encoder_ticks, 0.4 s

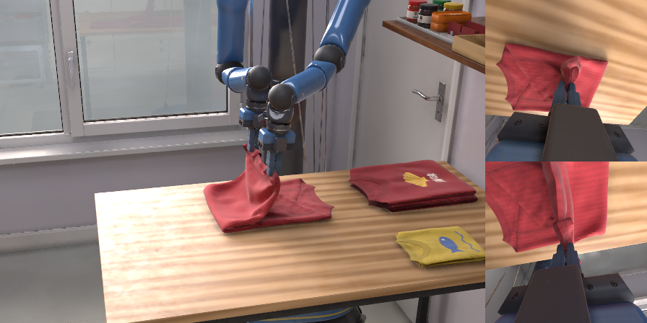R joints -11 -15 123 -6 -105 0, 348 -184 165, 6 -8 -99, 17 -98 9, 8. L joints -37 39 52 4 -87 47, 540 -151 167, 1 -9 -100, 16 -98 9, 8. Torso joints 841. Base. Camera 2285 -445 944, -91 11 -39, 11 99 1
1920,1882,3443,1985,851,2046,8,1625,2488,2634,2090,1063,2577,8,841,0,0,2048

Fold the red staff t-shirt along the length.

1799,1883,3377,1930,894,2160,7,1663,2404,2717,2127,1100,2540,7,841,0,0,2048
